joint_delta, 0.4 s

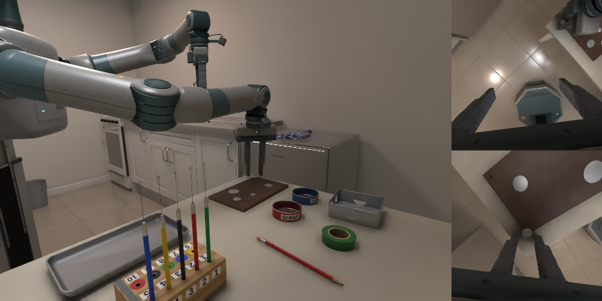R joints 74 14 -69 55 73 -88 132, 775 -103 875, 1 14 -99, -100 9 0, 33. L joints 106 20 -89 89 -75 97 -110, 618 54 1131, 0 0 -100, 0 -100 0, 128. Torso joints 718. Camera 539 -898 1142, 17 96 -22, 98 -18 -3

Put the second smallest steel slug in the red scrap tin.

R496498499495497505497500
